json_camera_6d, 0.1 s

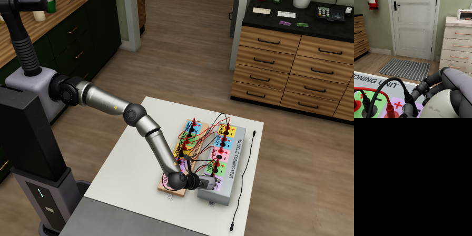R 144 246 1272, 29 1 96, 92 28 -28, 1, tips 15 29 90, 15 47 92, 5 38 52, -8 37 46. Base. Camera 1185, 1 -72 -69
{"arm": {"position": [0.144, 0.246, 1.272], "rotation": [0.269, -0.960, -0.074, 0.919, 0.279, -0.279], "gripper": 0.001, "thumb": [0.015, 0.029, 0.090], "index": [0.015, 0.047, 0.092], "middle": [0.005, 0.038, 0.052], "ring": [-0.008, 0.037, 0.046]}, "base": [0.000, 0.000, 0.000]}

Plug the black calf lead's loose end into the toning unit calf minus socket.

{"arm": {"position": [0.150, 0.248, 1.279], "rotation": [0.257, -0.961, -0.100, 0.919, 0.275, -0.283], "gripper": 0.000, "thumb": [0.017, 0.040, 0.085], "index": [0.018, 0.036, 0.085], "middle": [0.005, 0.038, 0.052], "ring": [-0.008, 0.037, 0.047]}, "base": [0.000, 0.000, 0.000]}
